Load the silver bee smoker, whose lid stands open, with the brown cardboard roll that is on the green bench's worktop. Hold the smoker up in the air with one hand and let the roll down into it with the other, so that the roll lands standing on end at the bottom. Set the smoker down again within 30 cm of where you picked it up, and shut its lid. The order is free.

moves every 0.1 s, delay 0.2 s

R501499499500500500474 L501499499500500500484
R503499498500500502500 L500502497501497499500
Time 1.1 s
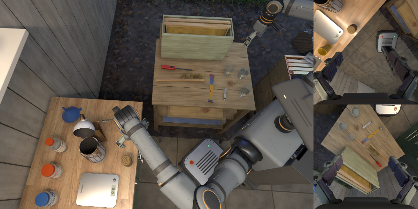C566 R628701433500600500425500434106e690631381 L481699306500600500575500566106e534645244

R504499496499501506500 L498507493504493496500
R503501492498502512500 L494517487507485492500
R498505488497502518500 L489526482509477487500
R488513485495501523500 L485535480508470483500
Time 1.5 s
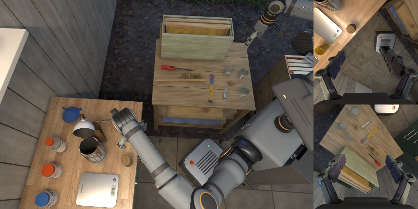C566 R629701432495600499425496434089e693633381 L480701305503600503571496570092e533648242

R475521486493501525500 L482540479507466481500
R464533489489502524500 L481545480505465479500
R456544493485504522500 L480547481503465478500
R455552494482507520500e493600538 L481550480502465478500
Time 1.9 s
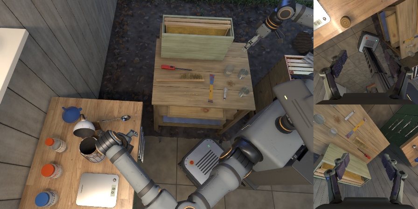C566 R623706427468595493428471437080e712657391 L474713298520596518539476589090e524667235

R458556494479509518500e486604526 L483551479501465478500
R460553494479510516500e476619516 L485551478502465479500e495544500
R460546494479510515500 L486550477501464479500
R457535496481510514500 L486549476501464480500e500530500
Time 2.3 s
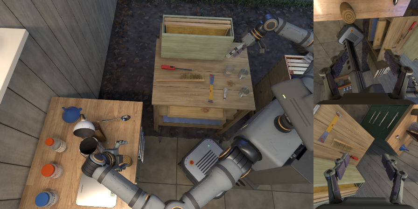C566 R607724426445580477434442453080e712692405 L467731292535588533491468594090e520685235

R452526497483510512500 L485548475501463481500e501529500
R446517500484509509500 L483546474501463482500
R439512502485508506500 L483545474501463483500
R434508503485507501500 L486547477501464482500
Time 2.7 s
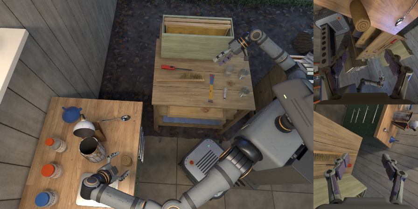C566 R591737425430563467441423477080e697730404 L461748283537577552444474578090e519697235

R430506503485506496500 L492549482502465481500
R429504501485505492500 L499545490502471483500
R429502497486503488500 L505537497502479486500
R431501493487502485500 L507523501501488491500
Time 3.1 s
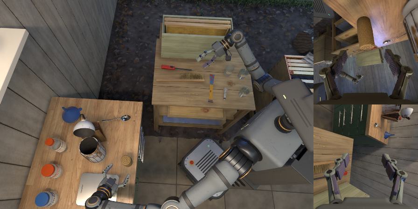C566 R567741426427556461440420497080e663750399 L456766276527568568411490545090e521709236

R434500491489502484500 L506511502501495495500
R444500490492503485500
R457500492496503488500 L503498500500500500500
R475500495
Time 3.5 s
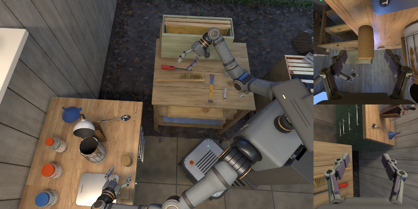C566 R542742424436561453427432511080e630744396 L457774276524564573405500532090e522715236

R490499499500502497500
hold
hold
hold
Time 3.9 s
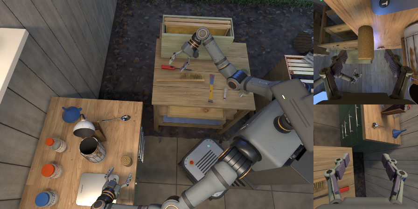C566 R533742422441565452422439514080e618736394 L457774276524564573405500532090e522716236

hold
hold
hold
R503498501
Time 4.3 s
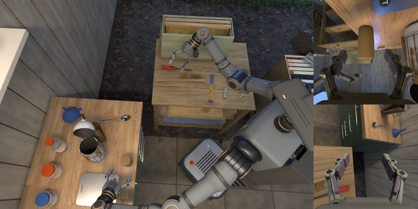C566 R533742422441565453422439514080e618736394 L457774276524564573405500532090e522716236

R504498501
hold
hold
hold
L505505506500500500490
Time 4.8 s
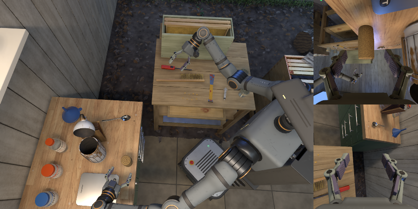C566 R533742423441565453422439514080e618736394 L457774276524564573405500532090e522716236

L507513513500500500482
L510522521
L511525525
L511525526
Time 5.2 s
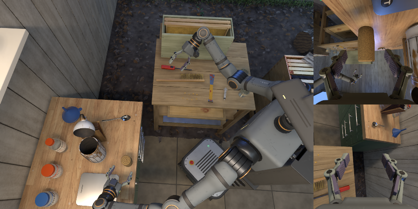C566 R533742423441565453422439514080e618736394 L458776278525564573405500532090e523717236

L510522525
L509517520
L507511515
L505505508
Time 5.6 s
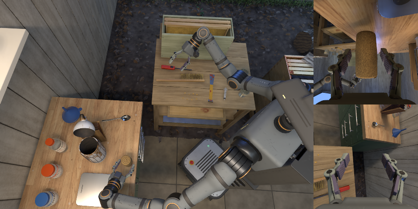C566 R533742423441565453422439514080e618736394 L461785287525564573405500532072e524723238

L503501503500500501482
hold
hold
hold
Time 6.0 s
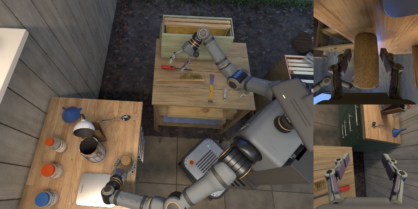C566 R533742423441565453422439514080e618736394 L462789291524564573405500532069e525726239

L502497500500500500496
L502488501
L503477505501501500500
L507469521503505502500
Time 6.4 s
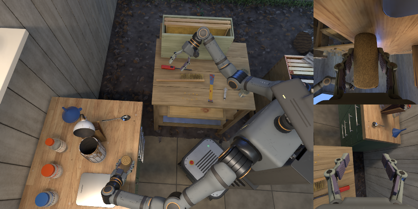C566 R533742423441565453422439514080e618736394 L462789291524564573405500532056e525726239

L513468540505509503500
L519475559507512505500
L522483569508513506500
L525491574510513508500
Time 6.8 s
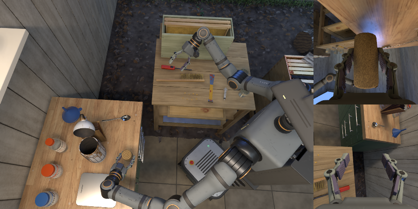C566 R533742422441565453422439514080e618736394 L464779300528563573408497538056e525721237

L526495575510512509500
L528497575510510509500
L528496575509509510500
L529494575509509510500
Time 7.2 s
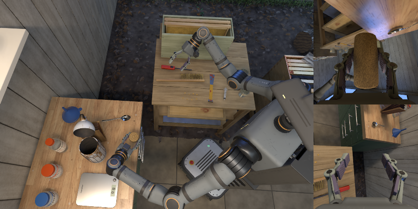C566 R533742423441565453422439514080e618736394 L471777322534558574415485550056e525731244

L530492575509509510500
L531491575509508510500
L532490574509507511500
L533488573509506511500
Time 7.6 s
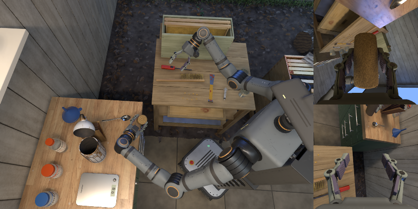C566 R533742423441565453422439514080e618736394 L482775352536553576425468558056e528743258

L534488572508506511500
L535487571508505511500
L536487571507504512500
L537487571507503512500
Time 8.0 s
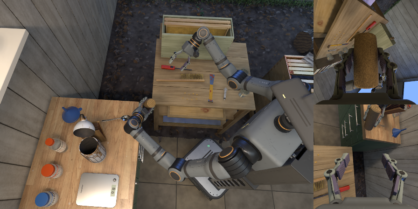C566 R533742423441565453422439514080e618736394 L493771378536550579435453559056e533751277

L538486571507502512500
L538486568506502511500
L537486564505502511500
L532488552504501509500
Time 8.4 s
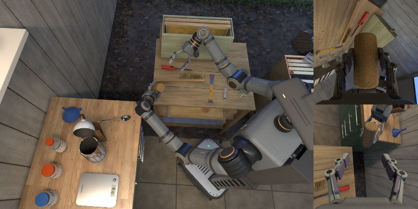C566 R533742423441565453422439514080e618736394 L506767403532548582445439557056e542755296

L525490538503501507500
L515494521
L507497508501500502500
hold
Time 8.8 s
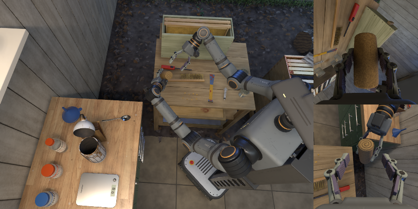C566 R534742423441565453422439514080e618736394 L516763421528547583453431555056e552754312

hold
hold
hold
hold
hold
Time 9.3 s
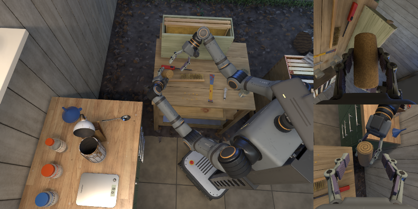C566 R533742423441565453422439514080e618736394 L517763422528547584453431555056e553754313

L501498498
hold
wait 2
R495505494500500500492
R490512489
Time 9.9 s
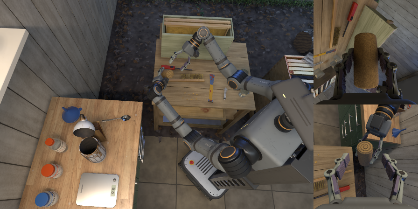C566 R533742423441565453422439514080e618736394 L517763422528547584453431555056e553754313

R484520484 L501499499
R482522483
R483519484
R488514488
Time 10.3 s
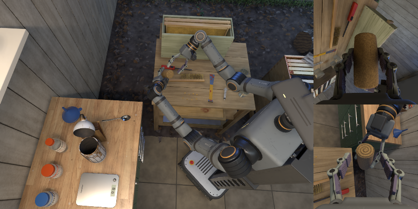C566 R530746420441565453422439514073e617737392 L517763422528547584453431555056e553754313

R494508493500500501500
R498503496500500501479
hold
hold
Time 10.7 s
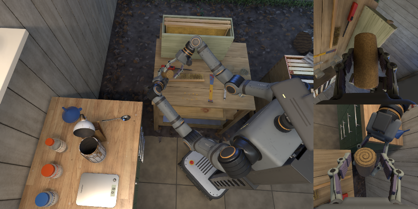C566 R525752416441565453422439514072e615738388 L517763422528547584453431555056e553754313

hold
hold
R501498499500500500494
hold
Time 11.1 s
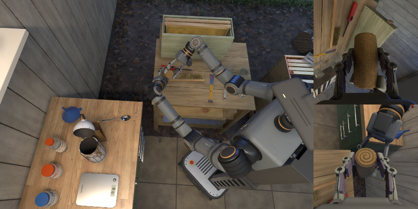C566 R525752416441565452422439514054e615738388 L517763422527547584453431554056e553754313

hold
L501499499500500500524
hold
hold
hold
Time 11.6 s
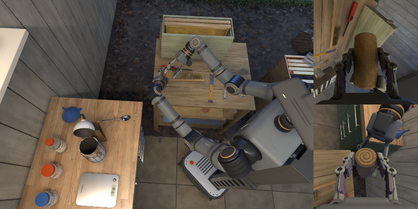C566 R525752415441565452422439515053e615738388 L517763422528547584453431555056e553754313

hold
hold
L501498498
L499494491
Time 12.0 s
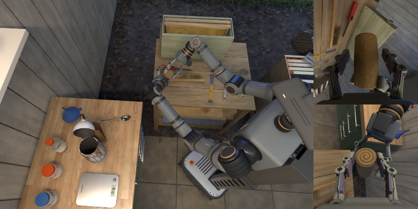C566 R525752415441565452422439514053e615738388 L517763422528547584453431555080e553754313

L494490482500500501500
L487486470498499504500
R501497499 L479486462495498508492
R502491502497501498500 L466493458490495517500
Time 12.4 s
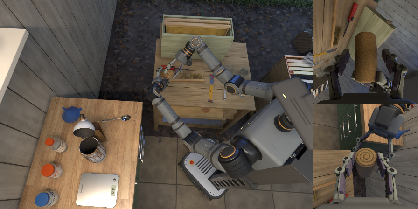C566 R525752416441565452422439515053e615738388 L516761419527547584453431555080e553754312

R503481506493502497500 L455502458485492526500
R505466512487505494500 L448508459480490532500
R506452516482507492500 L445508458478489534500
R509441519478509489500 L444507456478488534500
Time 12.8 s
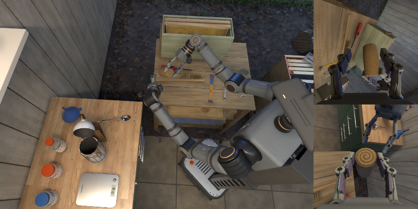C566 R525748417442564450421442519053e614736390 L503759404509562578465429561072e548756304

R510436519476509489500 L444505453477487533500
R512433519475510489500 L445504451477487533500
R512433519475511489500 L446502449476486532500
R513435518476511489500 L447501448475486532500
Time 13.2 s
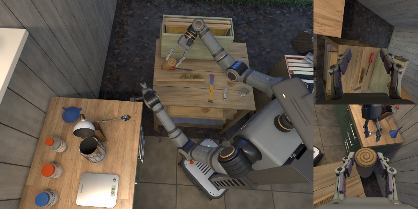C566 R527728424444556439417461541053e613722400 L483762389471576558483436575072e547756301

R514440515477510490500 L449498447474487532500
R514452510482507492500 L451497445472487531500
R513466504488504494500 L454496445472488531500
R509481500494502496500 L456494445471488530500
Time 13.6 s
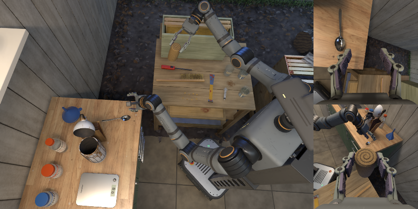C566 R532706430442545432420487559053e614704408 L464763371436571528491456589072e549758299

R505492498 L458493445471489529500
L461491447470490528500
L466491451471492526500
L474492461476494521500
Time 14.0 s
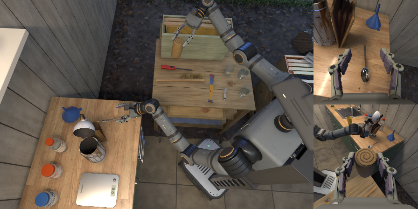C566 R534699432443542430421495562053e615698409 L448761351412548497488485598072e550759296

R503499498 L482493471482496516500
L491495484489498509500
hold
hold
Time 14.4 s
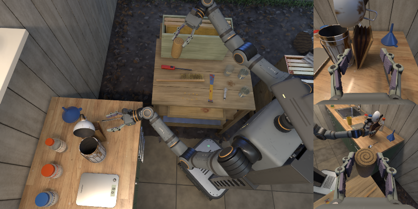C566 R534699431443542430421495562053e615698409 L438759339404523481483508598072e548760291

hold
hold
hold
R502499496
R503499495
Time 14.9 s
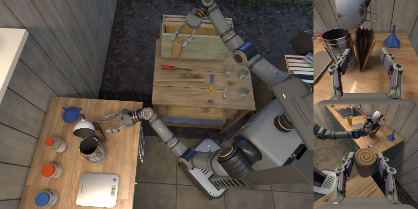C566 R534700432443542430421495562053e615698409 L438759338404520480482511598072e548760290

hold
hold
hold
L493500496
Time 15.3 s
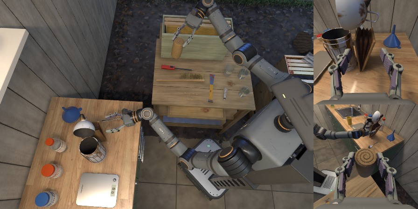C566 R534699431442542430421495562053e615700409 L438759338404520480482511598072e548760290

L485501494500501501500
L476502491
L471503491
L469504491501501500500
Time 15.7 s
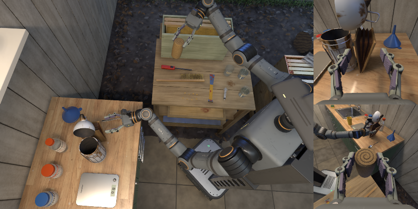C566 R534700431443542430421495562053e615700409 L435759337404520480482511598072e546759290

L470505492
L472504493
L474503494
L479503495
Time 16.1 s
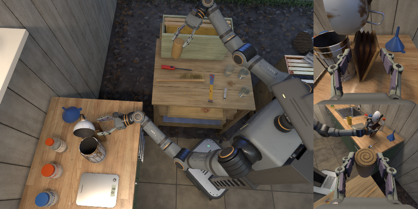C566 R534700431442542430421495562053e615700409 L426761334404520481483510598072e540755290

L485502496500500500491
L494500496
L502498496500500500474
L505497494
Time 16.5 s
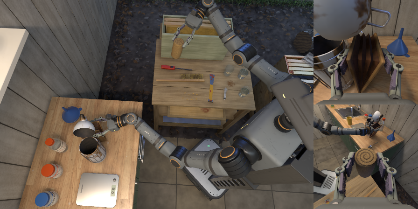C566 R534700431443542430421495562053e615700409 L416763333404520481483510598072e535751292

L506497493500500500490
L504497492500500500490
L504497493500500500490
L503497495500500500490
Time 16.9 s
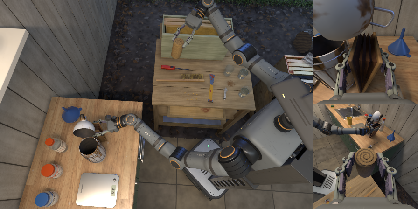C566 R534700431443542430421495561053e615700409 L416763331404520481483510598054e535752290

L502498497500500500490
L502498499500500500490
L502498499499500500490
L502498499499500501490
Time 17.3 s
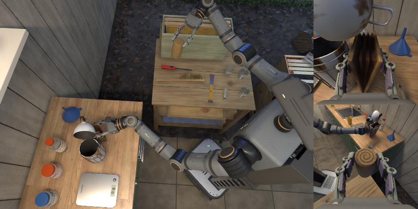C566 R534700431443542430421495562053e615700409 L416762329404520482483510598051e535752288

L502498499499500501490
L502498499500500500490
L502498499500500500490
L502498499500500500490
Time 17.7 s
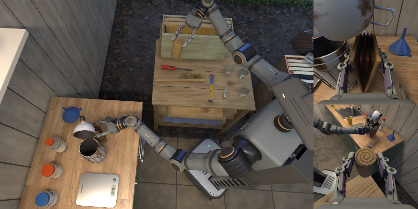C566 R534700431443542430421495562053e615700409 L417762329404520482483510598045e535752287

L502497500499500500490
R500499500499501501500 L501489500499500500490
R498500501499502502500 L502479501499500500490
R501499500500501501500 L504466506498504500490
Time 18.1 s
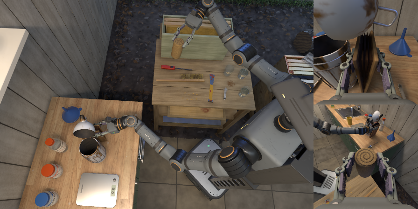C566 R534700431443542430421495562053e615700409 L417762329404520482484510598039e535752287

R508499498500499500500 L509459515497509499500
R511498498500498499500 L518461528494518498490
L526466540492525496490
L533474549491530496490
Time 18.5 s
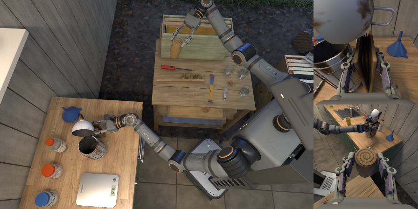C566 R532700431442541430422495562053e615699409 L417755331404522486488511599037e534752286

L537480553491532496490
L542485554493534497490
L546488554494534497490
L550490552495534497490
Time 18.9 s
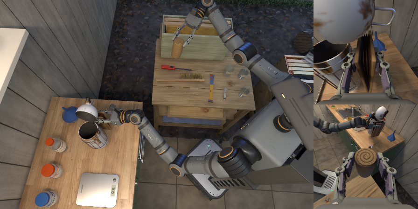C566 R534700431443542429421496561053e615698410 L427746347406529515521519596033e535753282

L553492551496534497490
L554494550498535497490
L555495549499535497490
L555496546500535497500
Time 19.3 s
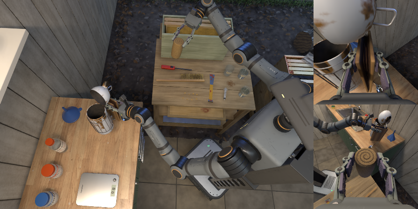C566 R534700431443542429421496561053e615698409 L443744366421537549559522578031e537754279

L555496543501534497500
L555496538502534497500
L555497534501534497500
L555498528501534498500
